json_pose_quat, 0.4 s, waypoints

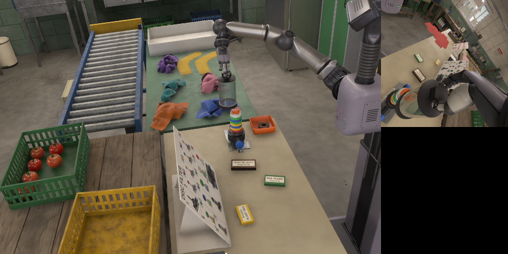R 524 -292 359, 0 0 -100, 13 99 0, 31, tips 12 16 104, 20 60 105, 5 60 106, -8 37 46. Base. Camera 750 1170 1093, -2 -83 -56, -99 10 -10
{"arm": {"position": [0.524, -0.292, 0.359], "rotation": [0.002, 0.063, 0.998, -0.002], "gripper": 0.031, "thumb": [0.012, 0.016, 0.104], "index": [0.020, 0.060, 0.105], "middle": [0.005, 0.060, 0.106], "ring": [-0.008, 0.037, 0.046]}, "base": [0.000, 0.000, 0.000]}

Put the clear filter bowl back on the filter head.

{"arm": {"position": [0.495, -0.274, 0.357], "rotation": [0.003, -0.031, 1.000, -0.001], "gripper": 0.016, "thumb": [0.014, 0.036, 0.099], "index": [0.019, 0.051, 0.103], "middle": [0.005, 0.051, 0.103]}}
